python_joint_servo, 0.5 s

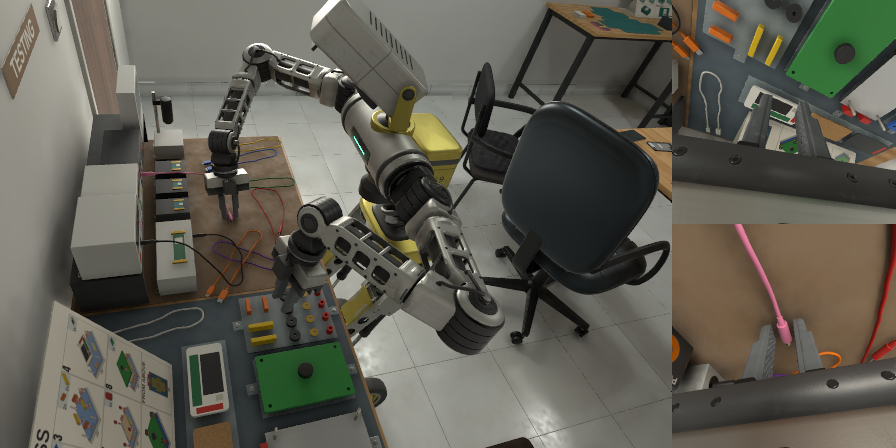R joints 90 47 -112 110 -85 55 143, 394 -133 15, -4 31 -95, -100 -10 1, 22. L joints 117 78 -104 134 -92 90 -111, 354 299 184, 25 7 -97, -25 97 0, 26. Torso joints 371. Base. Camera 523 797 902, -32 -65 -69, -94 30 15
right.servo_j([1.577, 0.828, -1.955, 1.916, -1.490, 0.957, 2.488])
right.gripper.move(0.022)
left.servo_j([2.043, 1.368, -1.814, 2.332, -1.597, 1.572, -1.933])
left.gripper.move(0.026)
torso.move(0.371)
base.move(0.000, 0.000, 0.000)

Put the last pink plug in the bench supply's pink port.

right.servo_j([1.585, 0.831, -1.951, 1.920, -1.482, 0.966, 2.484])
right.gripper.move(0.000)
